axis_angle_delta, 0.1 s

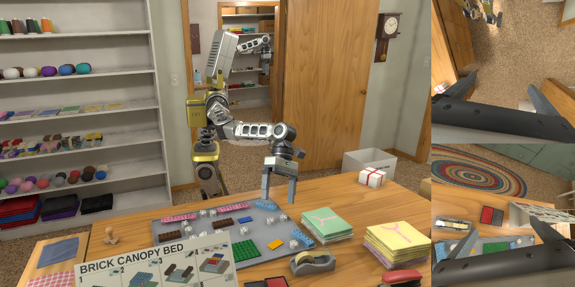R 225 -849 327, -17 -52 -83, -77 -46 45, 110. L 385 337 568, 0 0 -100, 0 100 0, 110. Base. Camera 48 -1600 795, -1 94 -35, 100 -1 -4

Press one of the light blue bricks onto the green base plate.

right position: 2.7 2.8 -2.3; rotation: 0.39 0.51 0.77 8.9
left position: 0.0 0.0 0.0
base: 0.0 0.0 0.0
